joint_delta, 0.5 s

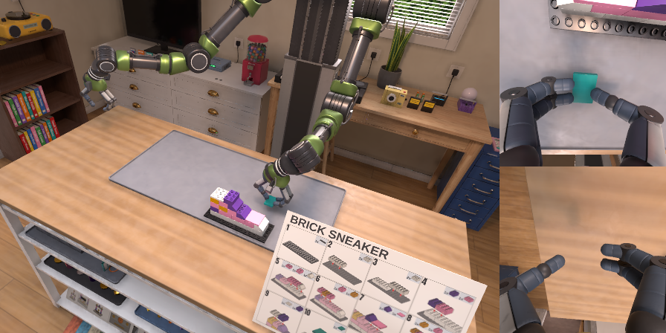R joints 42 37 61 -26 -65 -140, 530 -701 977, 1 -3 -100, -20 98 -3, 47, tips 0 -33 130, 12 32 131, -12 31 131. L joints -2 24 70 42 -93 93, 598 125 899, 0 -3 -100, -2 -100 3, 21, tips 0 19 129, 12 -19 131, -12 -19 131. Torso joints 711. Base. Camera 1368 353 1662, -73 -30 -61, -44 90 8

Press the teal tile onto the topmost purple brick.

R500500499500500500501t500500500i500501500m500500500 L446645423498484586485t500496498i500503499m500503499 B500500500
